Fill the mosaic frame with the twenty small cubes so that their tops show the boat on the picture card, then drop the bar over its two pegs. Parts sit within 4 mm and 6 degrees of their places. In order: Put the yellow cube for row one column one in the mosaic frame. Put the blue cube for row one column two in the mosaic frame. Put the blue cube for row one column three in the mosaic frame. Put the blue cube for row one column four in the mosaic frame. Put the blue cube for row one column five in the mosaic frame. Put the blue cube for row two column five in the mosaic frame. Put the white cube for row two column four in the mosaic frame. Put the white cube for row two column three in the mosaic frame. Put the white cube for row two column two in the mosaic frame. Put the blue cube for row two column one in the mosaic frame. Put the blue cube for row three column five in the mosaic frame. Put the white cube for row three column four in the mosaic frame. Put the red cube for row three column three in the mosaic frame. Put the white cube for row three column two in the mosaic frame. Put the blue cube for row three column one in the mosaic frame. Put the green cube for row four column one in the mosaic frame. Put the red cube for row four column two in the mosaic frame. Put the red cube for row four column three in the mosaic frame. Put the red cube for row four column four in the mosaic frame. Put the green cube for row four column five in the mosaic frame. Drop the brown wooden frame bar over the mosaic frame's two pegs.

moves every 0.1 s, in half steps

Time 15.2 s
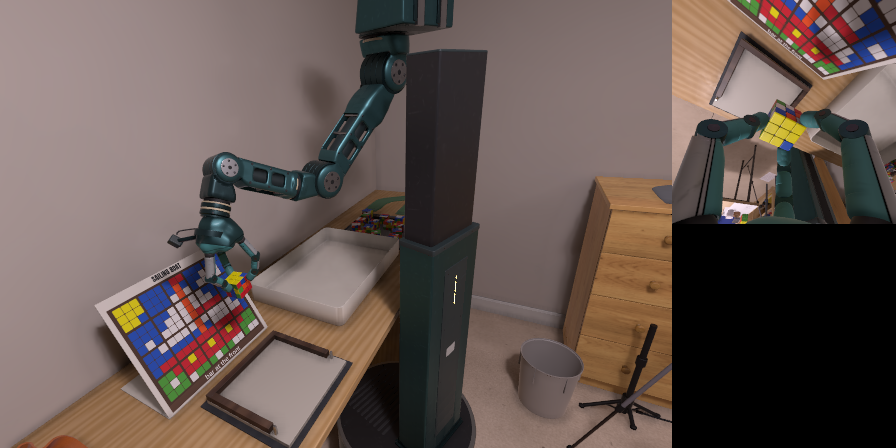C521 R436590413509599510542487590044t500471652i527515652m473515652e488549465

R459504405484516518500i484493494m516493494
R468504423485514514500i484493494m516493494
R478502451488510511500i484493494m516493494
R486500477i484493494m516493494
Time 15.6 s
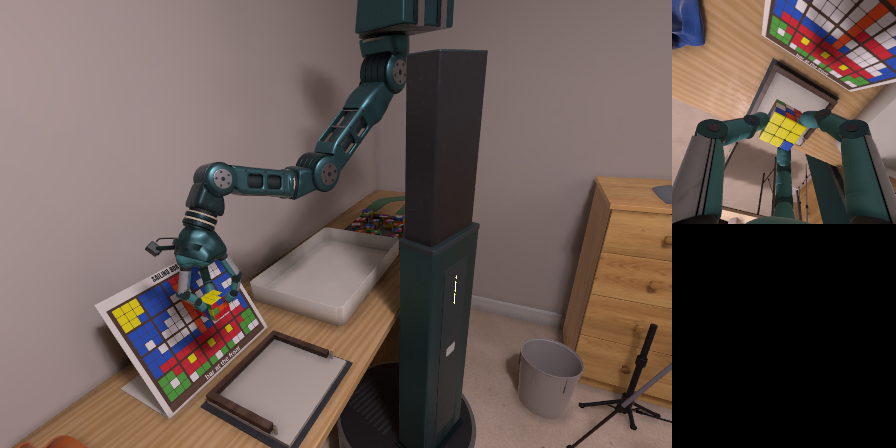C521 R430590399501600501551498586044t500471652i527515652m473515652e486542458

R494502492i484493494m516493494
R498500499497500501500i483493494m516493494
Ri483493494m516493494
Ri483493494m516493494
